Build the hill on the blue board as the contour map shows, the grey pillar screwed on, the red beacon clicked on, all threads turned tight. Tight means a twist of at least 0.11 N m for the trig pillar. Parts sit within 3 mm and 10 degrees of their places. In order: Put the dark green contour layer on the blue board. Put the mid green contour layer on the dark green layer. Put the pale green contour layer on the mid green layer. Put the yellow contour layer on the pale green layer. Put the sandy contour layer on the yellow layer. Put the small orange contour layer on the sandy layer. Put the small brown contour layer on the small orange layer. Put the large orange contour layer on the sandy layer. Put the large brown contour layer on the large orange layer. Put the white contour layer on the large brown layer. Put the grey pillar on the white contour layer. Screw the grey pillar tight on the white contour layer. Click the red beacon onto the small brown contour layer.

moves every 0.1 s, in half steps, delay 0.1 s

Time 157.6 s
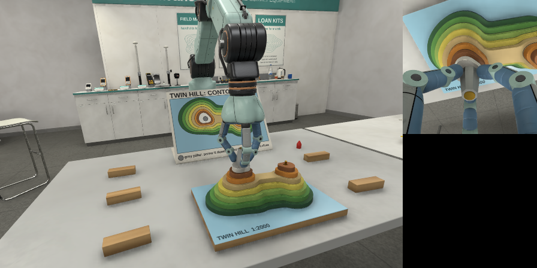C517 R522549357500600500574500432022t500481646i515510646m483510646e513445433

R498498502500612500500
R498498502502610500500
R498498502500610500500
R498498502500610500500
R498498502500610500500
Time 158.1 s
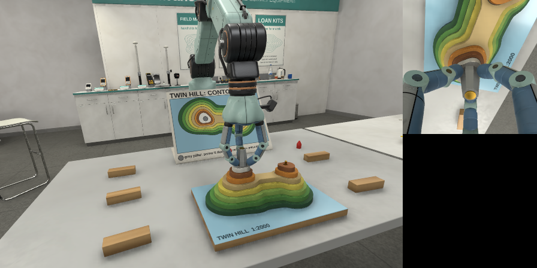C517 R522549357500600500477500403022t500482646i516510646m484511646e513445433

R498498502500612498500
R498498502500612498500t500508496i488493493m509490494
R498498504500610500500
R498498504502610500500
R498498504502610500500
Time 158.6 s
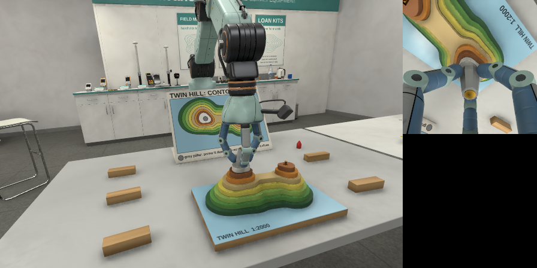C517 R522549356500600500404500471022t500481646i517509646m484510645e513445433

R498498504500612500500
R500498504500610500500i487495494m508492495
R500498504500610500500
R500498502500610500500
R500498502500610500500
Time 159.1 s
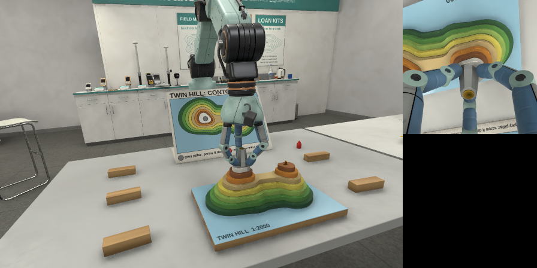C517 R521549357500600500428500569022t500480646i516508645m484509645e513445433

R500498502500604500500i489496495
R500498502500564500500
R500498502500522500500
hold
hold
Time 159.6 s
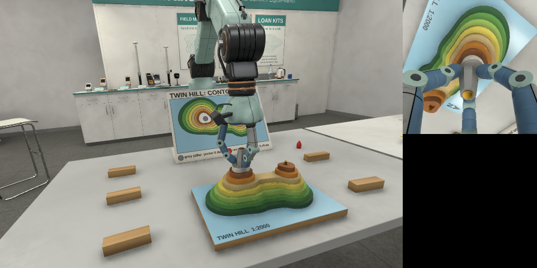C517 R521550357500600500469500595022t500480646i515509645m483508645e513445433

Rt500508496i492496496m507495496
Rt500503499i497499499m503498499
Rt500499500i501501500m499501500
Rt500497500i503502500m497502500
Rt500495500i504503500m496502500
Rt500494500i507504501m494504501
Rm496503501
Rt500498500
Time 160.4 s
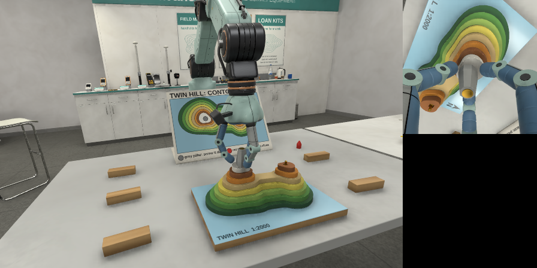C517 R521549357500600500469500595037t500472647i522513646m477512646e513445433

R500500500500492500500m499502500
R500500500500454500500i501501500
R500500500500412500500m499501500
R500500500500394500500
R500500500500388500500
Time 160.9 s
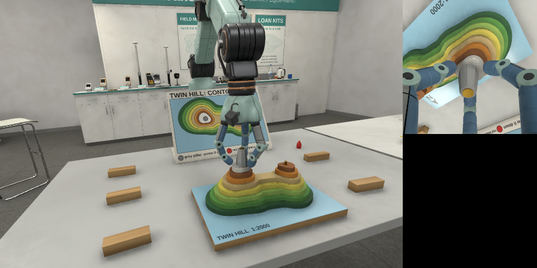C517 R521549357500600500424500565040t500472647i524514646m476514646e513445433

R500498500500390500500
R500498500500390500500
R500500500500390500500
R500500500500390500500
R500500500500388500500
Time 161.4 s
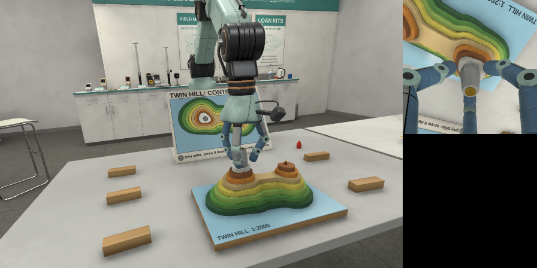C517 R521549357500600500406500467040t500472647i524514646m476514646e513445433

R500500500500388500500
R500500500500390500500
R500500500500388500500
R500500500500390500500
R500500500500390500500
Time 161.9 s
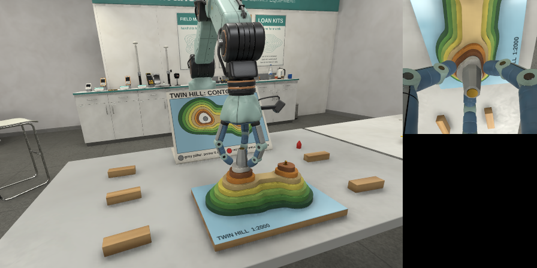C517 R521549357500600501493501400040t500472647i524514646m476514646e513445433

R500500500498390500500
R500500500498390500500
R500500500500388502500
R500500500500388502500
R500500500500390500500
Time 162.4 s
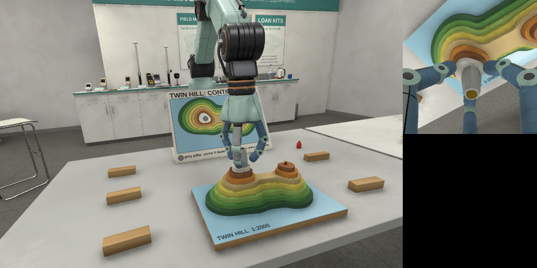C517 R521549357500600500577500436040t500472647i524514646m476514646e513445433

R500500500500390500500
R500500500500390502500
R502500500500390502500
R500500500500390500500
R500500500500388500500
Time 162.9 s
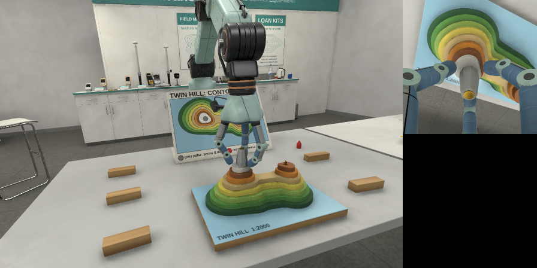C517 R521549357500600500594500535040t500472647i524514646m476514646e513445433

R500500500500388500500
R500500500500390500500
R500500500500390500500
R500500500498398500500
R500500500498436500500
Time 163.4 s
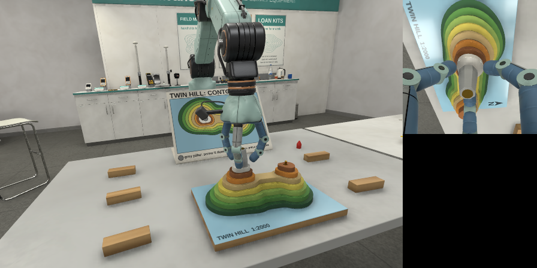C517 R521549357500600500518500598040t500472647i524514646m476514646e513445433

R500500500500478500500
R500500500
hold
Rt500506500i495497500m504497500
Rt500512500i490494500m510494500
Rt500512500i490494500
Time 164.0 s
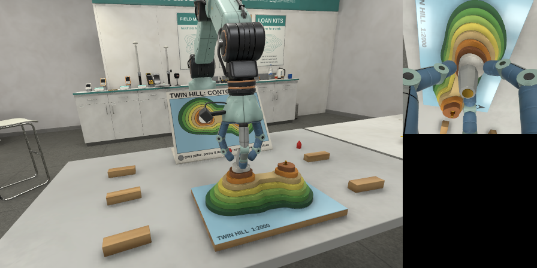C517 R521549357500600500509500600035t500475647i522513647m477513646e513445433

Rt500508500i490494500m510494500
Rt500503497i498499498m502499498
Rt500507495i494496495m507496495
Rt500512493i489494492m512493492
Rt500512495i490494494m511494494
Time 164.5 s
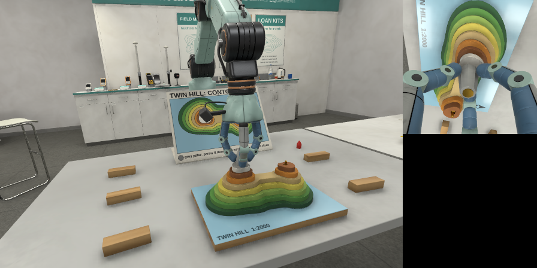C517 R521549357500600500509500600023t500479647i516509646m483509646e513445433

R500498500500508500500
R500498500500546500500
R500498502500588500500m510493495
R500498502500606500500
R500498500500610500500
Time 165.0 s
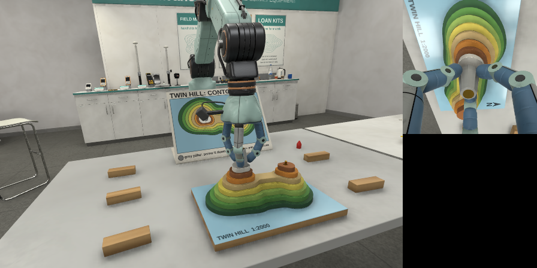C517 R522549357500600500551500586022t500480646i515509645m484510646e513445433

R498498500500612500500
R498500502500612500500t500510495m510492494
R498500502500610500500
R498498502502610500500
R498498502502612498500
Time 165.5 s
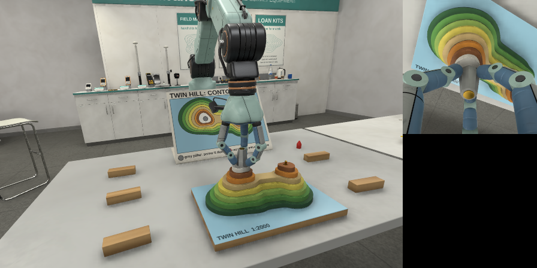C517 R522549357500600500600500498022t500481646i515510645m483510646e513445433

R498498500500612498500
R498498502500610500500
R498498502500612500500
R498498502500610500500t500508497m510490494
R498498502500610500500
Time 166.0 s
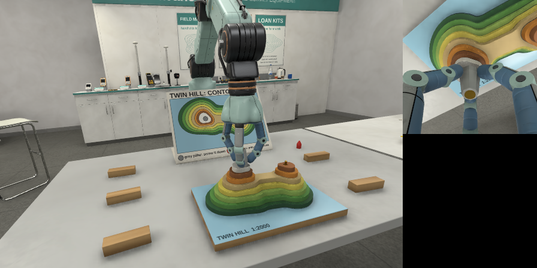C517 R522549357500600500548500412022t500482646i516510646m483511646e513445433

R498498502502610500500
R498498502502612498500
R498500502500612498500
R498498504500610500500
R498498504500612500500
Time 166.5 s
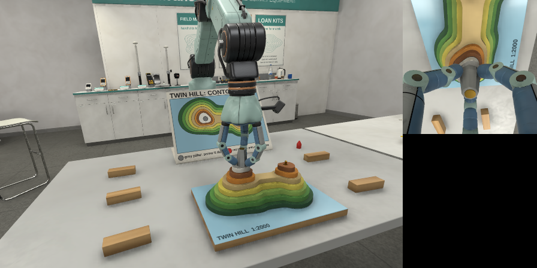C517 R522549356500600500448500415022t500481646i517510646m484510645e513445433

R498500502500612500500i488493494
R498500502500612500500
R500498502500610500500
R500498502500612500500
R500500502500610498500
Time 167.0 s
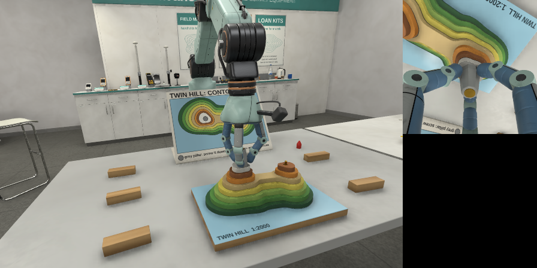C517 R521549357500600500400500503022t500481646i517509646m484509645e513445433

R500500502500610498500
R500498502500610500500t500510495i488495494m508492495
R500500502502612500500
R500500502500604500500
R500498502500564500500
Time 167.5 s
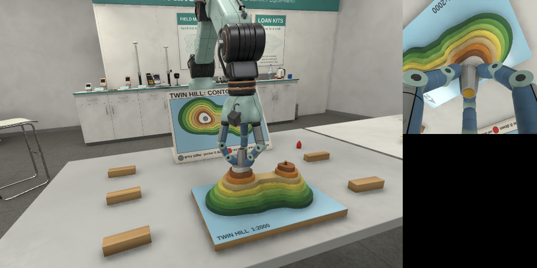C517 R521549357500600500452500588022t500480646i516509645m484508645e513445433

R500498502500522500500
hold
R500498502500500500500
hold
Rt500508496i492496496m507495496
Rt500503499i497499499m502498499
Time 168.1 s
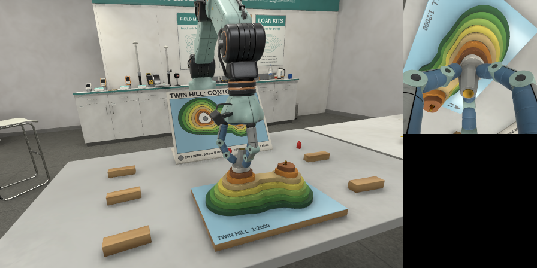C517 R521549357500600500470500595024t500478647i517509646m483509645e513445433

Rt500499500i501501500m499501500
Rt500497500i503502500m497502500
R500500500t500495500i504503500m496502500
Rt500494500i506504501m494504501
Rt500496500
Rm497503501
R500500500500492500500i502501500
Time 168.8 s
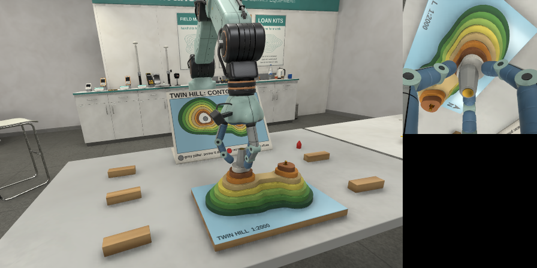C517 R521549357500600500470500595038t500472647i523513646m477513646e513445433

R500500500500454500500m499501500
R500500500500412500500i501501500
R500498500500392500500
R500498500500390500500
R500500500500390500500
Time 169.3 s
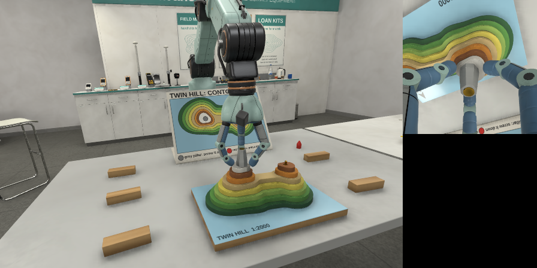C517 R521549357500600500412500548040t500472647i524514646m476514646e513445433

R500500500500388500500
R500500500500388500500
R500500500498390500500
R500500500498390500500
R500498500500390500500
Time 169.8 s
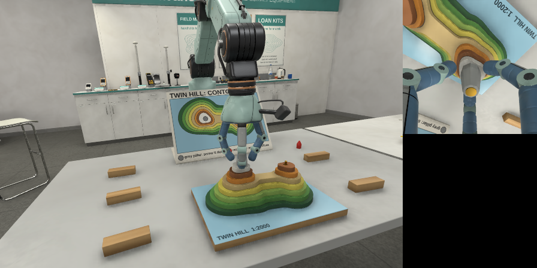C517 R521549357500600500415500448040t500472647i524514646m476514646e513445433

R500500500500388502500
R500502500500390502500
R500500500500388500500
R500500500500388500500
R500500500500390500500
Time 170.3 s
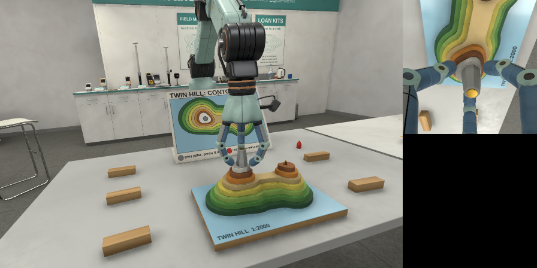C517 R521549357500600500503500400040t500472647i524514646m476514646e513445433

R500500500500388502500
R500500500500388502500
R500500500500388500500
R500500500500390500500
R500500500500390500500
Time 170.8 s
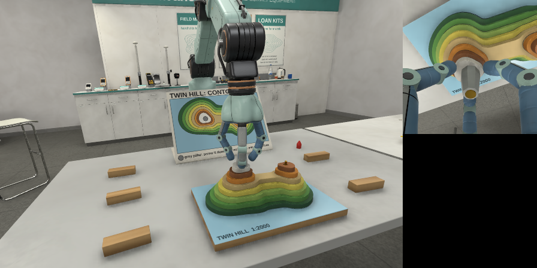C517 R521549357500600500589500454040t500472647i524514646m476514646e513445433

R500500500500390502500
R500500500500390502500
R500500500500390500500
R500500500500390500500
R500500500500390500500
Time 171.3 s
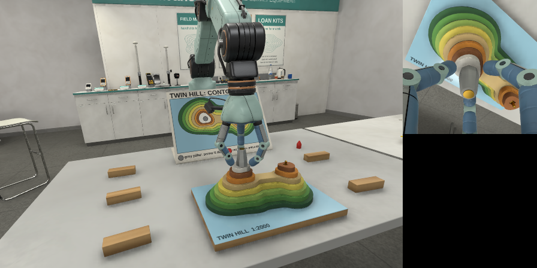C517 R521549357500600500584500554040t500472647i524514646m476514646e513445433

R500500500500390500500
R500500500498390500500
R500500500498396500500
R500500500500434502500
R500500500
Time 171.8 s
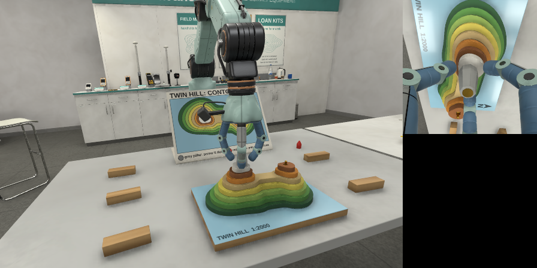C517 R521549357500600500510500599040t500472647i524514646m476514646e513445433

R500500500500498500500
hold
Rt500506500i495497500m505498500
Rt500512500i490494500m510495500
Rt500512500i490494500m510494500
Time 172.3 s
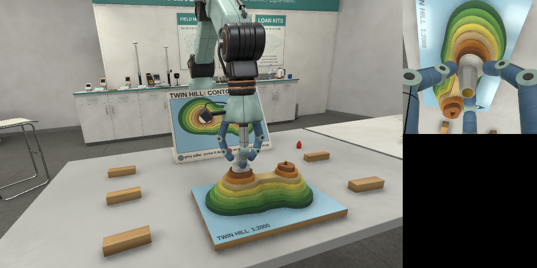C517 R521549357500600500509500600030t500478647i520512647m480512647e513445433

Rt500508500i490494500m510494500
Rt500503498i498499498m502498498
Rt500507495i494496495m507495494
Rt500511493i490494492m511493491
Ri490495494m511494493
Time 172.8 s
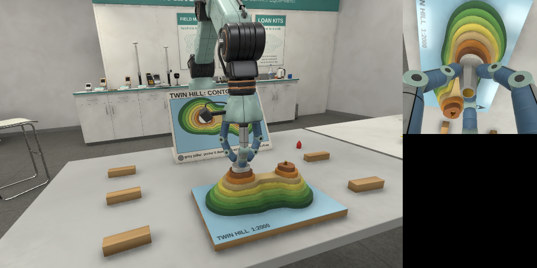C517 R521549357500600500509500600022t500480646i515508645m484510645e513445433

R500498500500506500500t500509496i493496496m508495496
R500498502500546500500t500509496i492496496m509494495
R500498502500588500500t500508497i493496497m508494496
R500498502500608500500t500507497i495497497m506495497
R500498500500612498500t500508497i493496497m508494496
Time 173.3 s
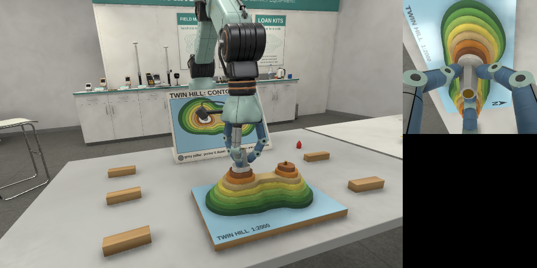C517 R522549357500600500560500580022t500480646i515509645m483510646e513445433

R500498500500610498500t500510496i492495496m510493495
R498498500500610500500
R498498500500612500500m510492494
R498498502500612500500i492494495
R498498502500612500500
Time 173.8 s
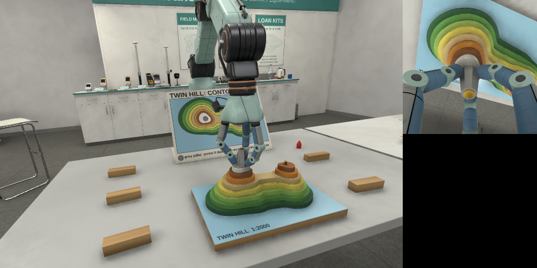C517 R522549357500600500599500488022t500481646i515509645m483511646e513445433

R498498500500610498500
R498498500500610498500
R498498502502610500500
R498498502502612500500
R498498502500610500500
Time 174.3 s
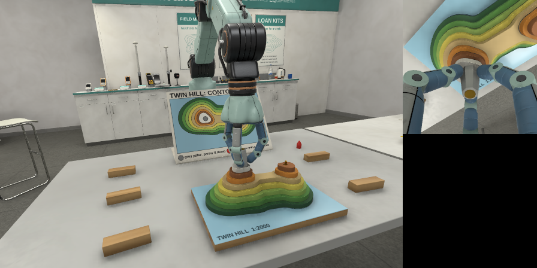C517 R522549357500600501539501408022t500482646i516510645m484511646e513445433

R498498502500612500500
R498498502500610500500
R498498502500610500500t500508496i490493495m509490494
R498498502500610500500
R498498502500612500500
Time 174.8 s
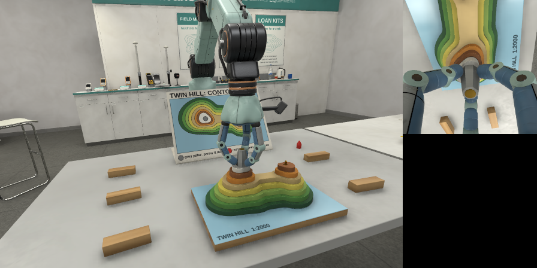C517 R522549356500600500440500420022t500481646i516509645m484511645e513445433

R498498504500612500500
R498498504500610500500
R498498504500612500500
R498498504500610500500i489495495m507490495
R500498504500612498500
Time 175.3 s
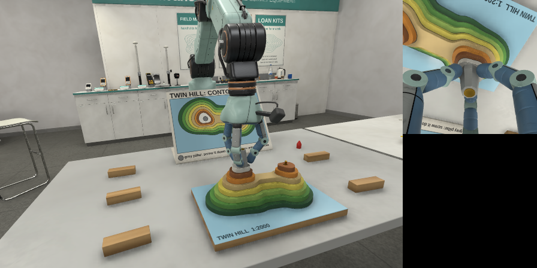C517 R521549356500600500401500512022t500480646i517508645m485510645e513445433

R500498502500612498500
R500498502500612500500
R500498502502610500500
R502498502502602500500i491496496
R502498502500564500500
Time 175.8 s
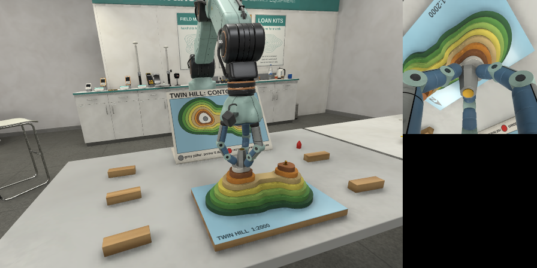C517 R521549357500600501460500592022t500480646i515508645m483509645e513445433

hold
R500498502500504500500
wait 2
Rt500508496i494497497m507495496
Rt500503499i498499499m502498499
Rt500499500i501501500m499501500
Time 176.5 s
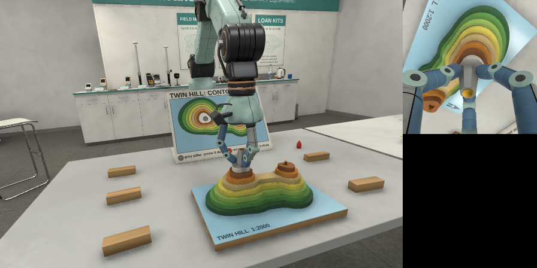C517 R521549357500600500469500595024t500478647i516509645m483509645e513445433

Rt500497500i503502500m497501500
Rt500495500i504503500m496502500
Rt500494500i506504501m495503501
Rt500496500i506503501m495504501
Ri504502501
R500500500500492500500
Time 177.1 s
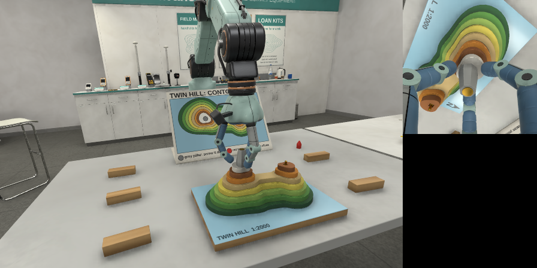C517 R521549357500600500469500595038t500472646i523513646m477513646e513445433

R500500500500452500500
R500500500500412500500i501501500
R500500500500394500500
R500500500500390500500
R500500500500390500500
